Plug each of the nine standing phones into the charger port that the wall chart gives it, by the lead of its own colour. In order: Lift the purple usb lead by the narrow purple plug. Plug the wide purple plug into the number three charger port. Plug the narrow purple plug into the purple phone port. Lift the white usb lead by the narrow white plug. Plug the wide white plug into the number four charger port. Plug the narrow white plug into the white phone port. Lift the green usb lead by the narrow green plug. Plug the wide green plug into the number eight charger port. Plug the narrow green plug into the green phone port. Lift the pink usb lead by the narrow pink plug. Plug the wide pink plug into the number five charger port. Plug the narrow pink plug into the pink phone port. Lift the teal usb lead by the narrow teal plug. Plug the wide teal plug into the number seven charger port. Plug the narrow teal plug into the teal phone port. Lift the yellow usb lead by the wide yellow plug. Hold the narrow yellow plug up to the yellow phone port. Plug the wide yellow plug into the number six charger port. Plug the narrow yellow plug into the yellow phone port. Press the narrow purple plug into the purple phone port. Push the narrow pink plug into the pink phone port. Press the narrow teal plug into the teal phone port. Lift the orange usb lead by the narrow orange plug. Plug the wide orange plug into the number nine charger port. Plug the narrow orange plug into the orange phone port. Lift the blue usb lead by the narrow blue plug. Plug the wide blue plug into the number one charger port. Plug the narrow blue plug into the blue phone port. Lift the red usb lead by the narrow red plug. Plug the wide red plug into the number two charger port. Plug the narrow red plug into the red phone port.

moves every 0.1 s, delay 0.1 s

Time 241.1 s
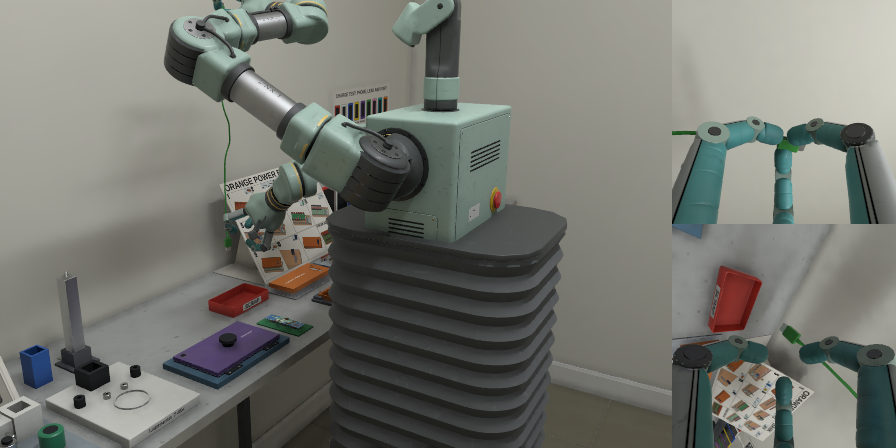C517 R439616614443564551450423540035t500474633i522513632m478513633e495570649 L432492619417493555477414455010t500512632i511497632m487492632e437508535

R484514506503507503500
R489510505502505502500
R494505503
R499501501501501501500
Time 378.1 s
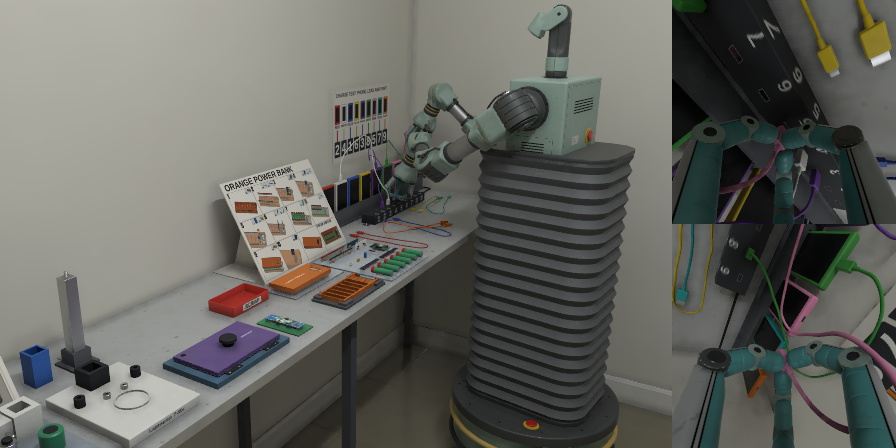C517 R576613896461589525426454549007t500491631i511505633m488506633e648602851 L555656850466592522576540449009t500505632i514492634m486492634e579606767

L502506498
hold
hold
hold
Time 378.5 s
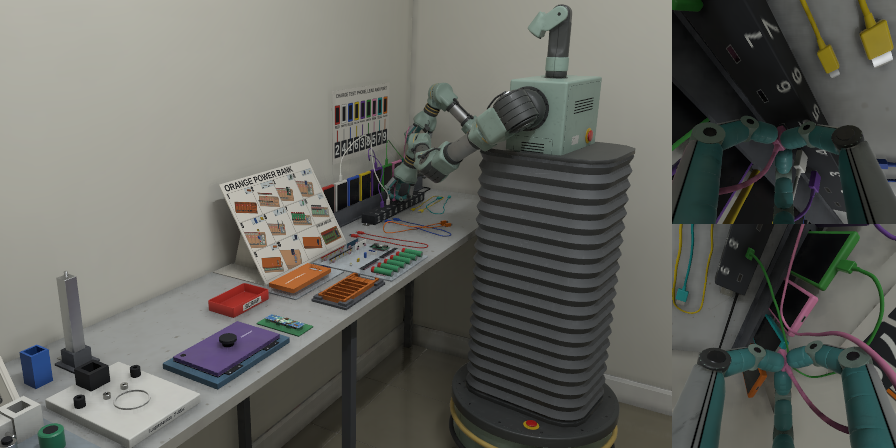C517 R576613896461589525426454549007t500491631i511505633m488506633e648602851 L555656850466591522576540449009t500505632i514492634m486492634e579606767

L502507497
L503509497
L503512497
L503513497
L503513497
hold
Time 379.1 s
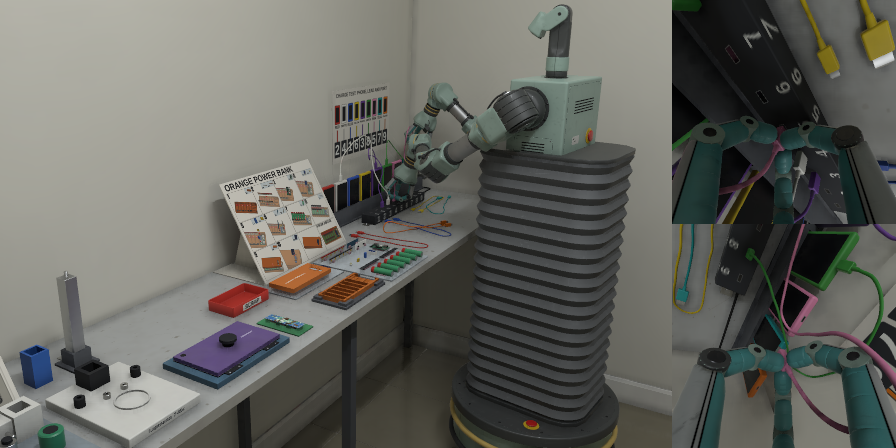C517 R576613896461589525426453549007t500491631i511505633m488506633e648602851 L555657850466591522576541449009t500505632i514491634m486491633e579607766

hold
hold
hold
L503503497
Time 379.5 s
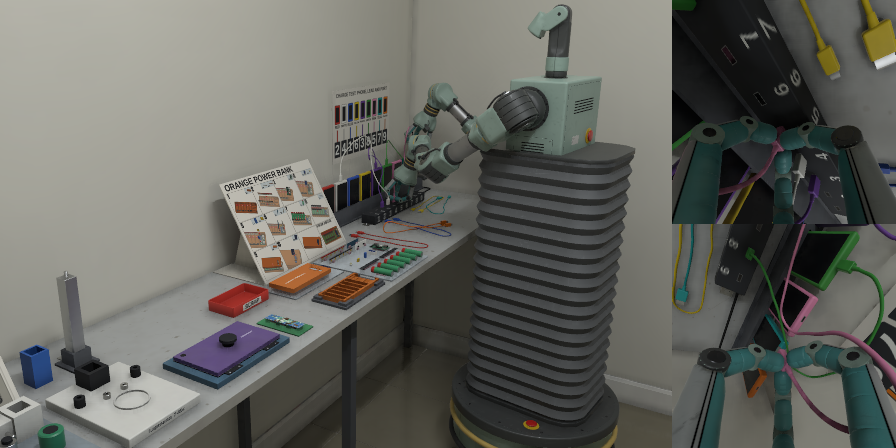C517 R576613896461589525426454549007t500491631i511505633m488506633e648602851 L555658850466591522576541449009t500504631i514491634m486491634e579607766

L502498498
L502497498
hold
hold
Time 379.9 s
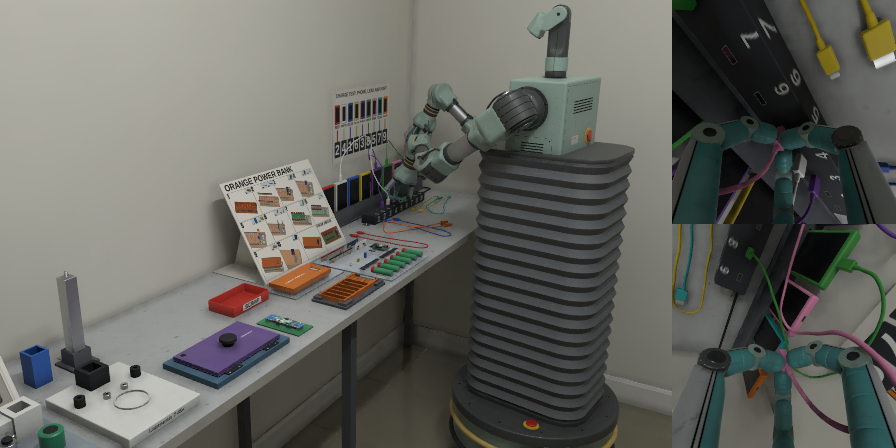C517 R576614896461589525426454549007t500491631i511505633m488506633e648602851 L555657850467592521576540449009t500505632i514492634m486491634e579607766

hold
Lt500486487i477514478m524514478
Lt500496494i485509488m515509488
Lt500508499i497502496m503503496
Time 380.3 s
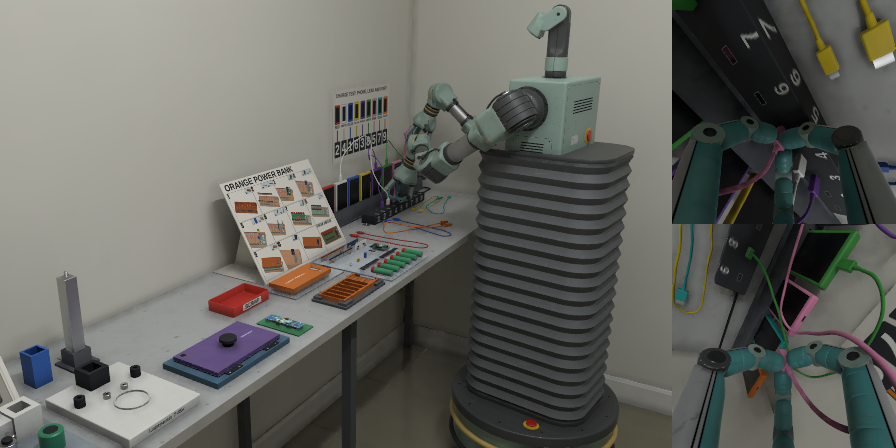C517 R576614896461589525426454549007t500491631i511505633m488506633e648602851 L555657850467592522576540449009t500505632i514492634m486492634e579607766

Lt500513501i501499499m499500499
Lt500514502i502498499m498499499
Lt500508502m499498499
Lt500502500
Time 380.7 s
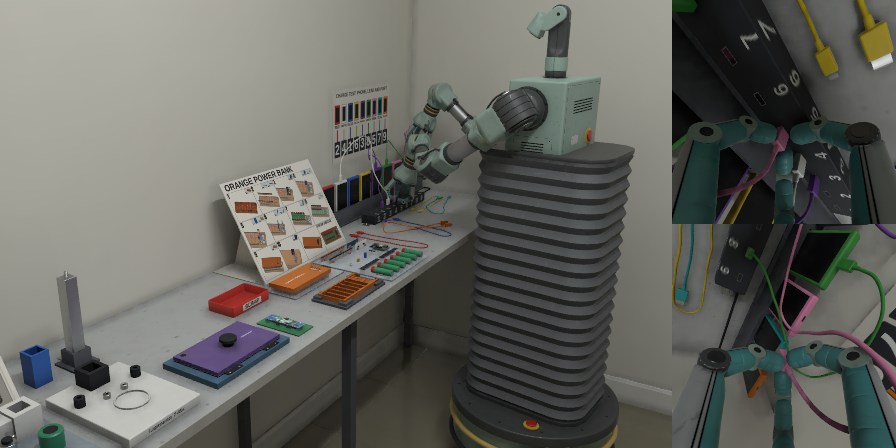C517 R576613896461589525426454549007t500491631i511505633m488506633e648602851 L555657850467592522576539449020t500519633i515491633m484491633e579607766

Lt500499500
L500496498t500503500i504498500m496498499
L501492498m496498499
L506486494m495497499
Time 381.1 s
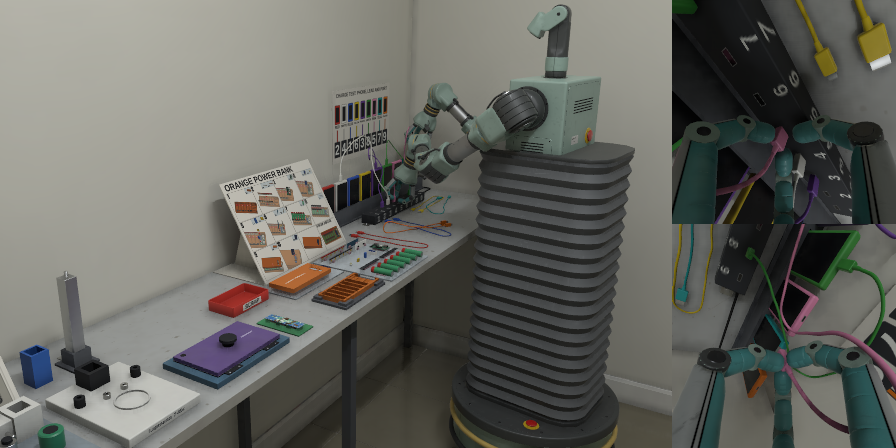C517 R576614896461589525426454549007t500491631i511505633m488506633e648602851 L555657850467592522576539449025t500520633i518490632m482489632e579607766

L515480488e499505495
R500498497 L524474480t500502500i501499500m498499501e501513489
L530470472501500501500m500500501e505519486
R498499494 L525468461502500503500m501501501
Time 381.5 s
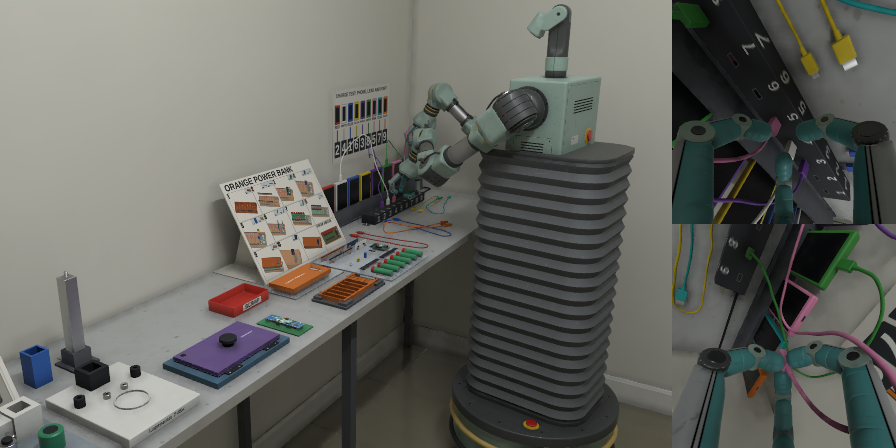C517 R576614896461589525426454549007t500491631i511505633m488506633e648602851 L562649844467592522576540449030t500523633i519489633m479488632e579611763

R495499491 L513467450503500505500
R492500488501499501500 L499469441504499508500
R490501488 L490471436505499509500
R491501489 L484474435506499510500
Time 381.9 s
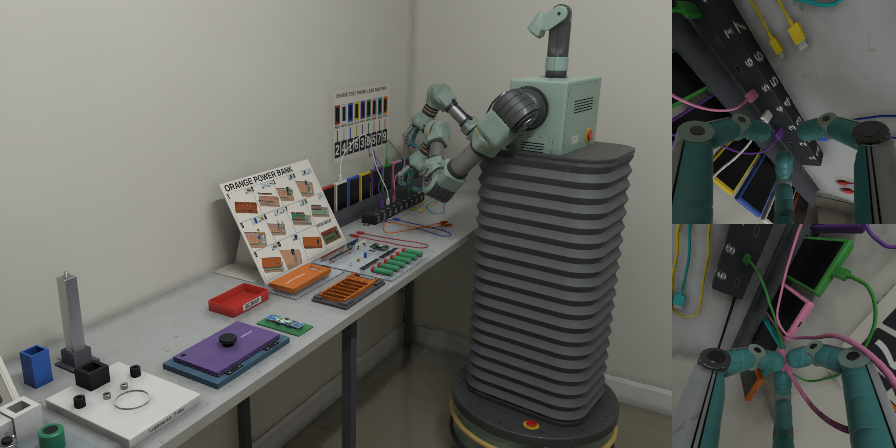C517 R574614893460588525426453548007t500491631i511505633m488506633e647602849 L564638826460587527573548451030t500523633i520488633m480488633e582623751

R492501491 L481475435506499510500e502526458
R494501493 L480476436506499510500e498522457
R495501495 L478476436506499510500e495517456
R494503498501500501500 L479478442505500509500e491512458
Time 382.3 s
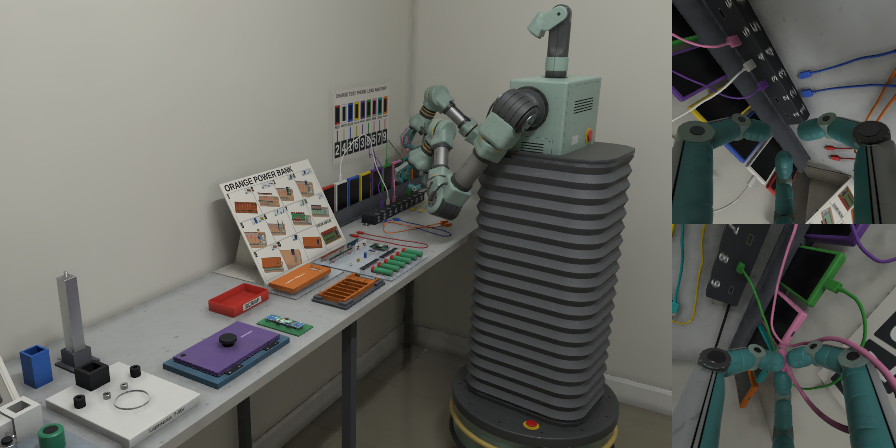C517 R571615891460588525426453548007t500491631i511505633m488506633e645603848 L556630804450580534567560456030t500523633i520488633m480488633e583632735

R491505502 L482482452504500508500e488506463
R486509507 L488488467e489502473
R480512512500500500500 L494493482501499503500e492500485
R479513514 Le495499495
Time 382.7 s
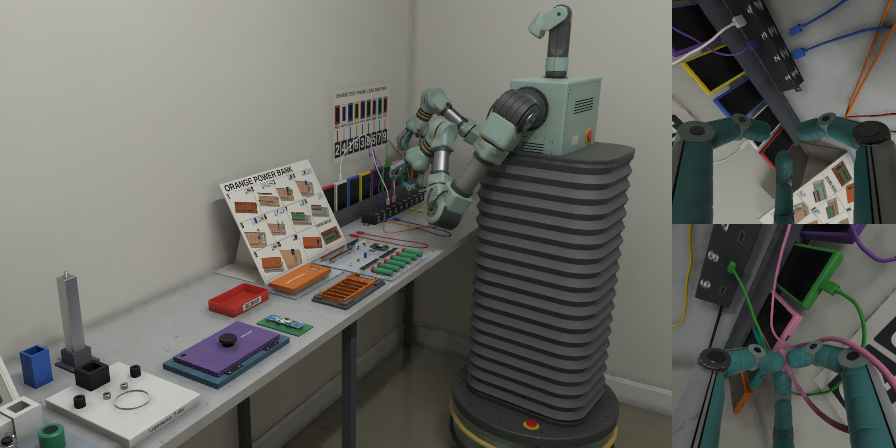C517 R566618893459588525427452548007t500491631i511505633m488506633e644601848 L551625791445575537562567459030t500523633i520488633m480488633e580634725

R482511512
R488507508 L501499499500500500500
hold
hold
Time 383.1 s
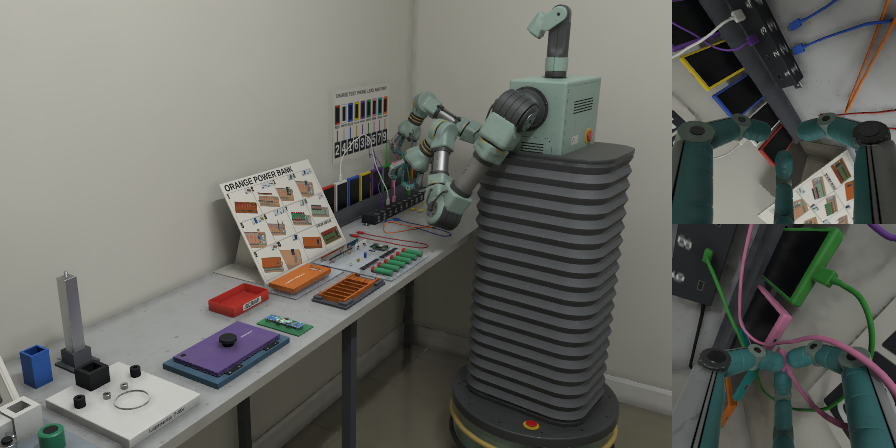C517 R561622897460588525426452548007t500491631i511505633m488506633e641597849 L551625791444574537562567459030t500523633i520488633m480488633e579634724

hold
hold
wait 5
R502494499
R501490499
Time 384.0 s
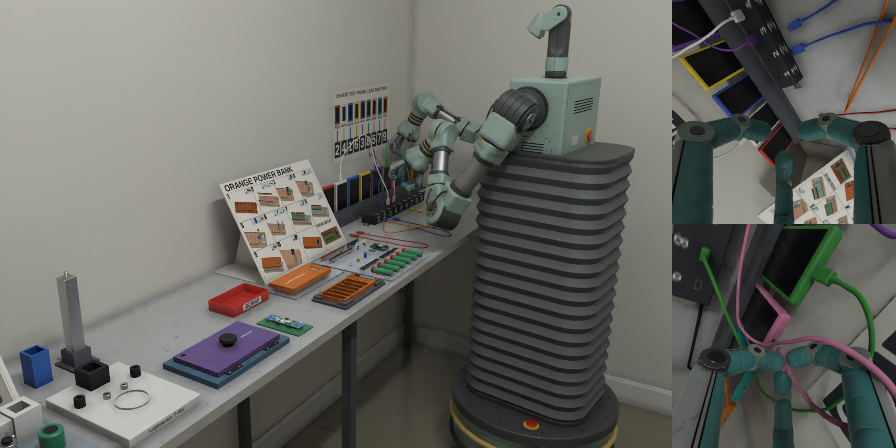C517 R561622897459588526427452548007t500491631i511505633m488506633e641597849 L551625791444574537562567459030t500523633i520488633m480488633e579634724

R501489499
hold
hold
hold
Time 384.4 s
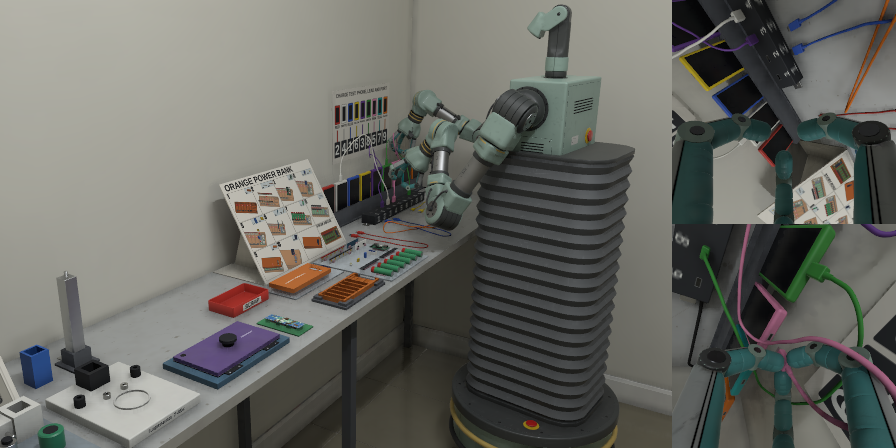C517 R561619897459588526427452548007t500491631i511505633m488506633e640596849 L551625791444574537562567459030t500523633i520488633m480488633e579634724

R502504498499501500500
R502509497
R503509497
hold
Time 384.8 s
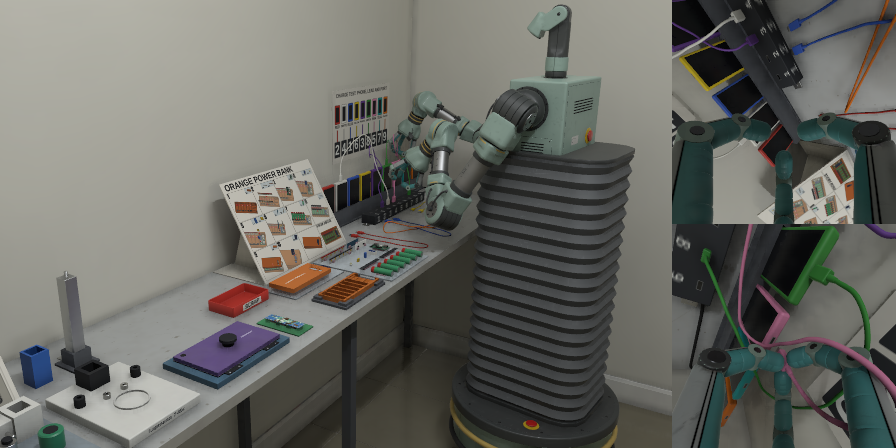C517 R561622897460588525427453549007t500491631i511505633m488506633e641597848 L551625791444574537562567459030t500523633i520488633m480488633e579634724

hold
hold
R501500499499501499500
R500503498
R500504498
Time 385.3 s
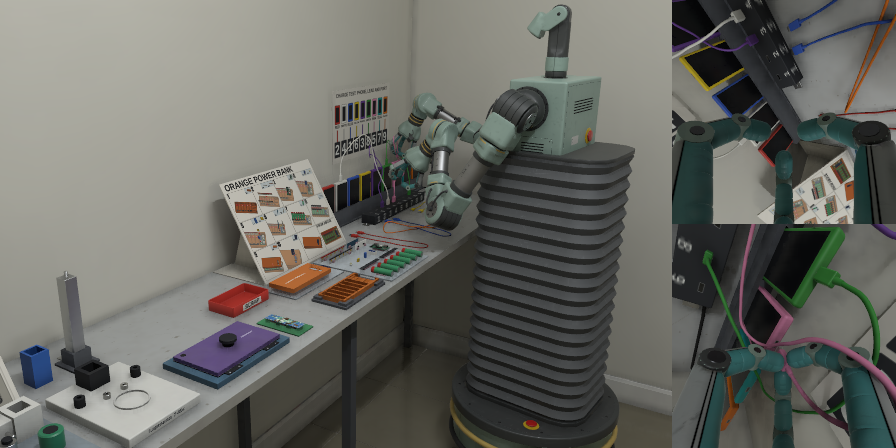C517 R561623897461589525427453550007t500491631i511505633m488506633e641597848 L551625791444574537562567459030t500523633i520488633m480488633e579634724

R501503498
R501503499
R502502499
hold
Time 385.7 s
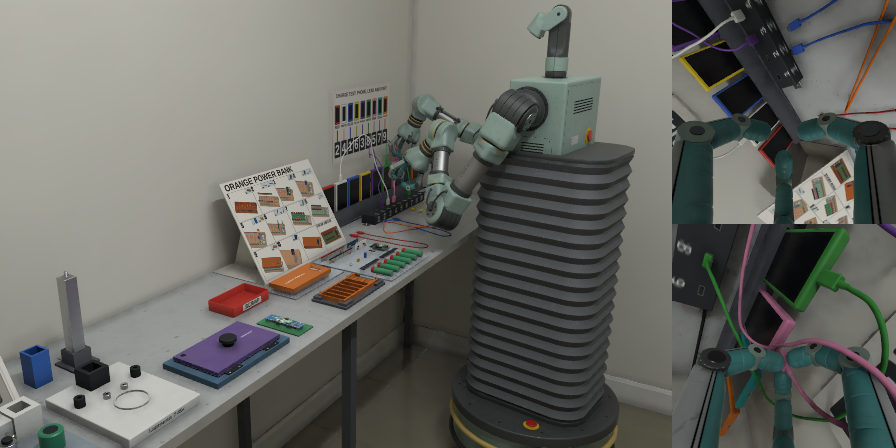C517 R561625896461589525427454550006t500492630i511505634m488506634e641597848 L551625791444574537562567459030t500523633i520488633m480488633e579634724

hold
R501500499
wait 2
R501502499
R501503499
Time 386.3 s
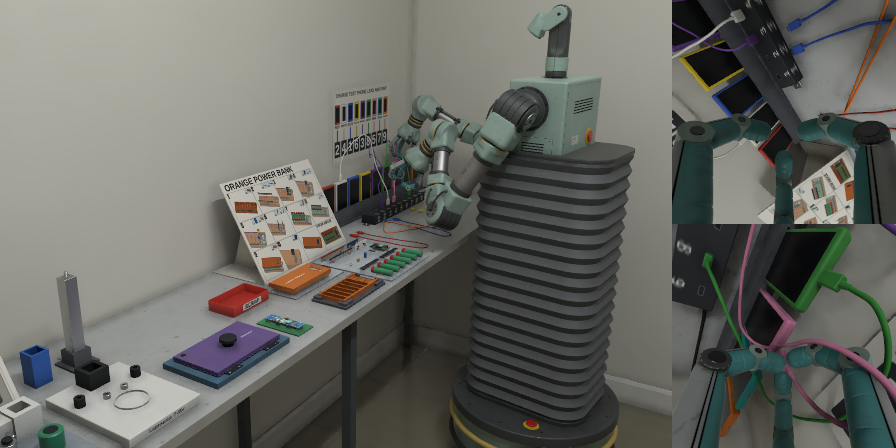C517 R561625896461588525427453550006t500492630i511506634m488506634e641598848 L551625791444574537562567459030t500523633i520488633m480488633e579634724

R501505499
R501506499
hold
R502505499 L501498500
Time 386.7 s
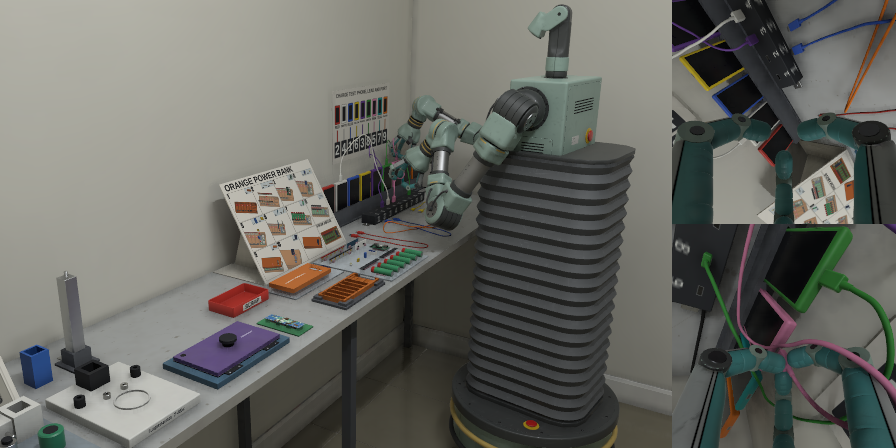C517 R561625897460588525427453550006t500493630i511506634m488506634e641598848 L551625791444574537562567459030t500523633i520488633m480488633e579634724

hold
hold
hold
R502509499
R502513499
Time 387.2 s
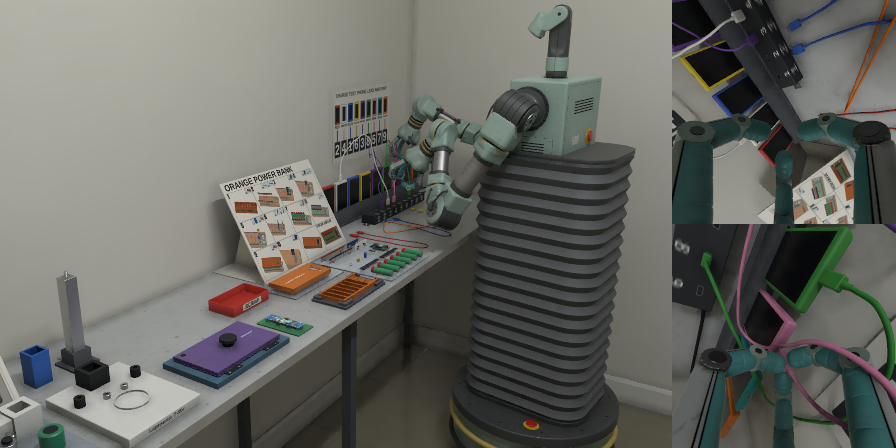C517 R561625897460588525427453550006t500493630i511506634m488506634e641598848 L551625791444574537562567459030t500523633i520488633m480488633e579634724

R502513499
hold
hold
R502511498
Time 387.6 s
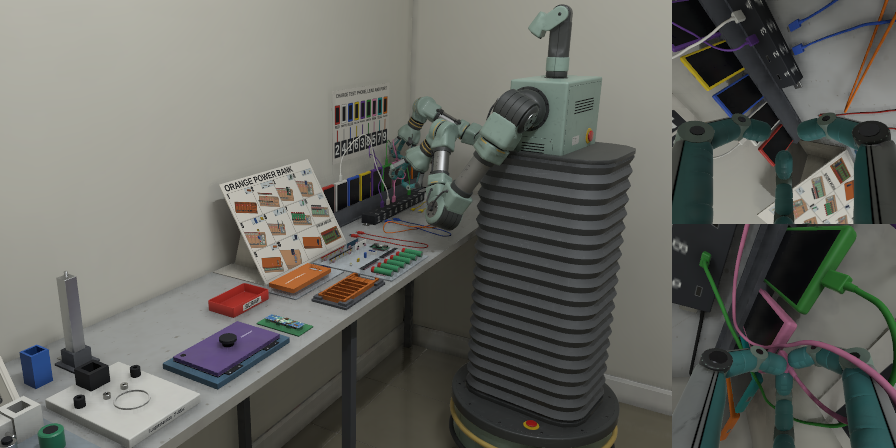C517 R561626897460588525427452550006t500494629i511507634m488507634e641598848 L551625791444574537562567459030t500523633i520488633m480488633e579634724

R502512498
hold
R503512498
hold
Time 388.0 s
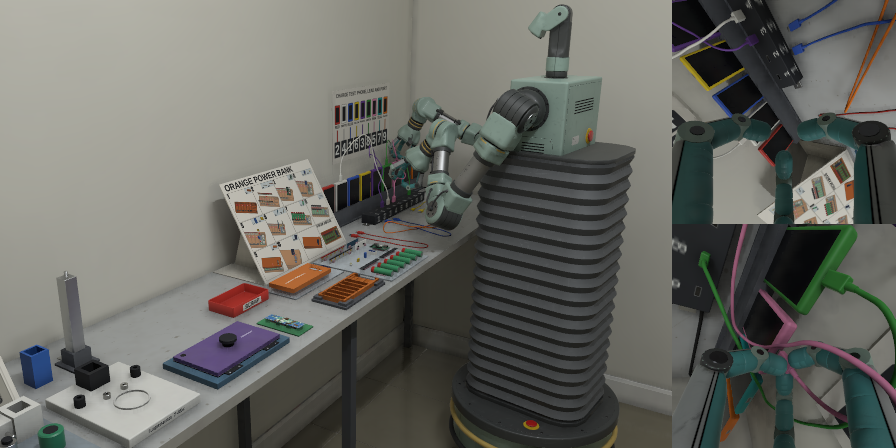C517 R561626897459588525428452550006t500494628i511507634m488507634e641598848 L551625791444574537562567459030t500523633i520488633m480488633e579634724

hold
R502507499
R502503499
R502499499
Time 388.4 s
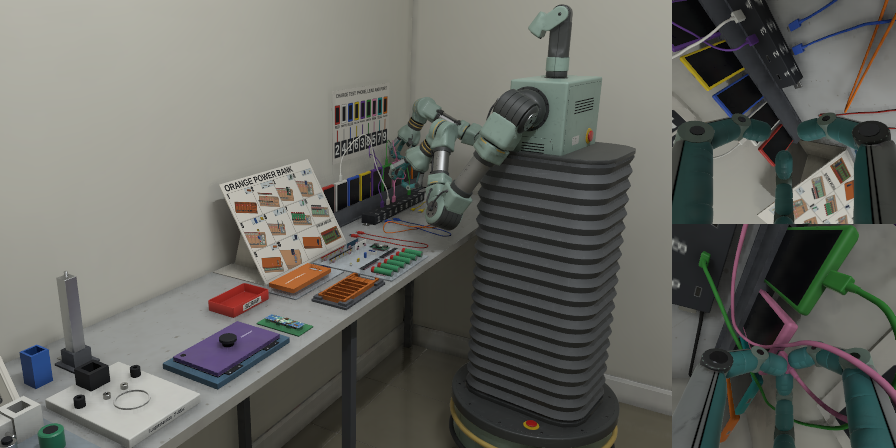C517 R561627897460588525427452550006t500494628i511507634m488507634e641598848 L551625791444574537562567459030t500523633i520488633m480488633e579634724

R502495498
R502495498
Rt500512491i475485475m525485475
hold
